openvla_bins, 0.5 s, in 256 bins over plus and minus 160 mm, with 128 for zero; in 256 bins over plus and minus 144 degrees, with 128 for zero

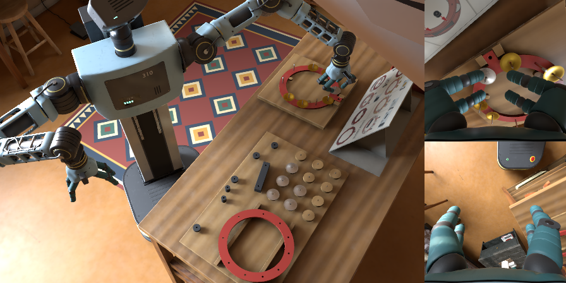R -362 133 1211, 7 58 81, 92 -36 18, 112, tips 19 -66 131, 19 66 131, -19 66 131, -19 -66 131. L 475 -207 1557, 9 58 81, -93 35 -15, 30, tips 19 23 109, 19 -23 109, -19 -23 109, -19 23 109. Base. Camera 1248, -7 -58 -81

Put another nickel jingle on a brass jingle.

128 128 128 128 128 128 255 128 128 128 128 128 128 128 128 128 128 128 128 81 192 83 128 127 126 69 128 128 128 128 128 128 128 128 128 128 128 128 128 128 128
